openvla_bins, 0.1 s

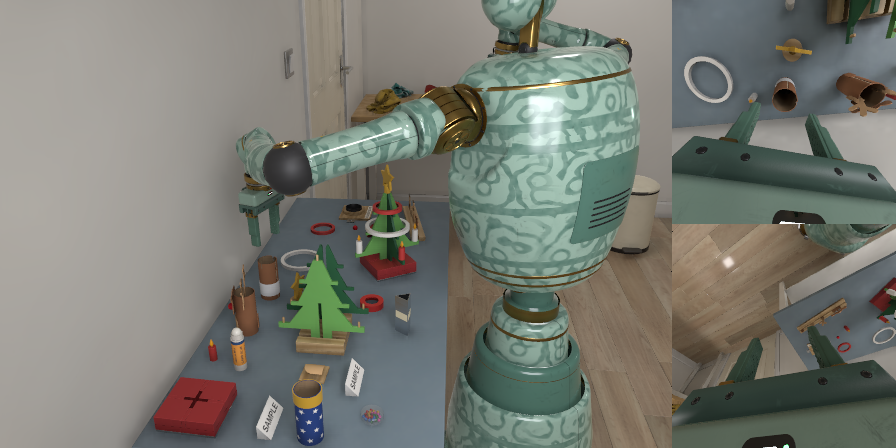R 455 -363 1694, -11 88 47, -42 38 -82, 64. L -164 24 1379, 4 91 41, -50 38 -78, 64. Base. Camera 1484, -4 -92 -40

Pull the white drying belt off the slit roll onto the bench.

128 128 128 128 128 128 149 127 137 132 128 128 128 148 128 128 128
